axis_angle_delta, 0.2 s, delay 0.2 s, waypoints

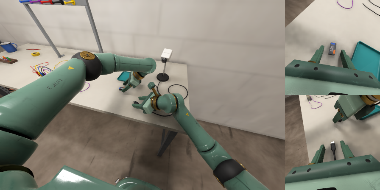R 501 136 844, 25 80 -54, 95 -30 0, 50. L 596 256 843, -19 67 -72, 96 27 0, 54. Camera 192 21 1260, 65 18 -74, 27 -96 0

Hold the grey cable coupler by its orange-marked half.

right position: 0.1 0.0 -0.9; rotation: -0.12 -0.66 0.74 0.9
left position: 0.0 0.0 -0.6; rotation: -0.09 -0.06 0.99 0.5
